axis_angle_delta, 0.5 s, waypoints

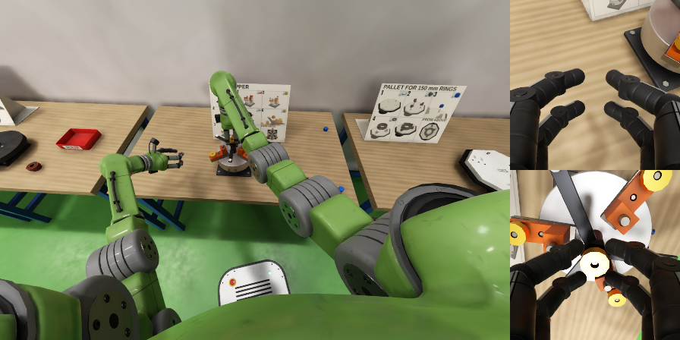R 662 -25 180, 0 0 -100, -100 8 0, 19, tips 19 -18 147, 18 18 147, -18 18 147, -18 -17 147. L 641 230 141, 61 -46 -64, -60 -80 0, 19, tips 18 18 147, 18 -18 147, -18 -18 147, -18 18 146. Base. Camera 105 -13 742, 55 -12 -83, -21 -98 0

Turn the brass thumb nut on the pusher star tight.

right position: 0.0 0.0 0.0; rotation: 0.00 0.00 1.00 47.6; gripper: 0.8; thumb: 0.0 0.6 0.0; index: 0.0 -0.5 0.0; middle: 0.0 -0.5 0.0; ring: 0.0 0.5 0.0
left position: 0.0 0.0 0.0; rotation: 0.98 -0.19 -0.06 0.1; gripper: 2.0; index: 0.0 0.0 0.0; middle: 0.0 0.0 0.0; ring: 0.0 0.0 0.0
base: 0.0 0.0 0.0
